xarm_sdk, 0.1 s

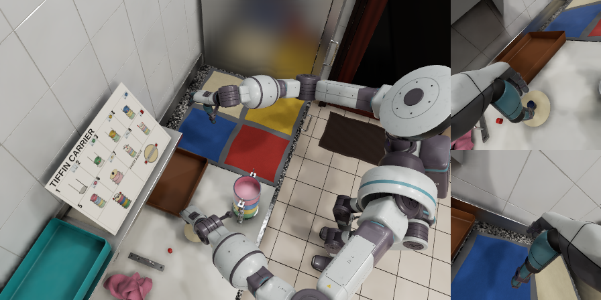R 900 -54 157, 13 -4 -99, 95 -29 13, 119, tips 21 -14 152, 30 130 154, 6 130 155. L 712 427 68, 0 0 -100, -92 38 0, 46, tips 21 -25 153, 30 -91 155, 6 -91 154. Base. Camera 411 849 1519, 19 -47 -86, -92 -38 0
right.set_servo_cartesian([900.4, -53.6, 156.8, 172.4, -0.2, 72.7])
right.set_gripper_position(850)
right.move_thumb(21.4, -13.6, 151.9)
right.move_index(29.9, 129.6, 153.6)
right.move_middle(5.8, 130.3, 154.5)
left.set_servo_cartesian([712.3, 427.0, 68.4, -179.9, -0.1, -112.5])
left.set_gripper_position(325)
left.move_thumb(21.4, -25.2, 153.3)
left.move_index(30.0, -90.9, 154.7)
left.move_middle(5.8, -91.3, 154.3)
base.move(0.0, 0.0, 0.0)

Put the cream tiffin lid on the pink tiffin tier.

right.set_servo_cartesian([900.3, -53.7, 156.7, 172.4, -0.2, 72.7])
right.move_thumb(21.2, -13.5, 151.9)
right.move_index(30.0, 129.5, 153.6)
right.move_middle(5.7, 130.2, 154.5)
left.set_servo_cartesian([712.2, 427.1, 66.6, -179.9, -0.1, -112.5])
left.set_gripper_position(329)
left.move_thumb(21.5, -24.9, 153.3)
left.move_index(30.0, -91.0, 154.7)
left.move_middle(5.8, -91.7, 154.4)
